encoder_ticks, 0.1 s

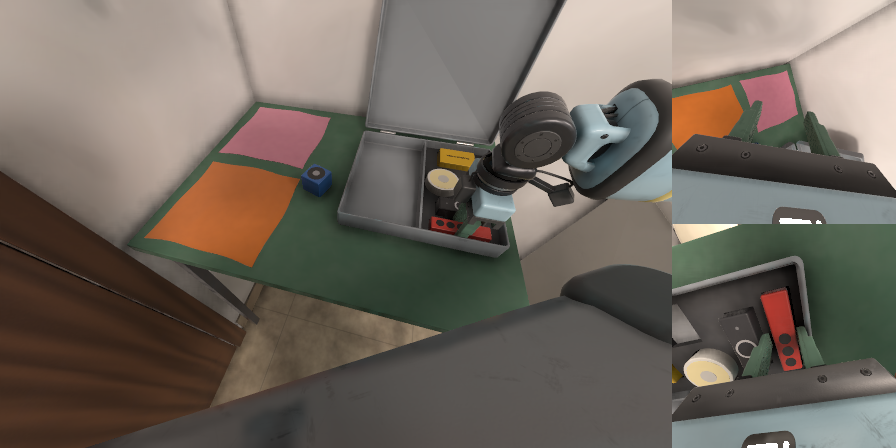R joints 124 73 -93 128 88 -88 -5, 406 -329 37, 0 0 -100, -87 50 0, 36. L joints 149 8 -78 44 79 -85 -109, 729 93 397, 62 -9 -78, 42 -81 42, 59. Torso joints 306. Base. Camera 215 -19 416, 56 -15 -81, -27 -96 0
3454,2883,989,3507,3050,1052,1988,36,3746,2134,1157,2547,2942,1083,809,59,306,0,0,2048

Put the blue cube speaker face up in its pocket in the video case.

3463,2885,998,3510,3062,1041,1989,44,3746,2134,1157,2548,2942,1083,809,59,306,0,0,2048
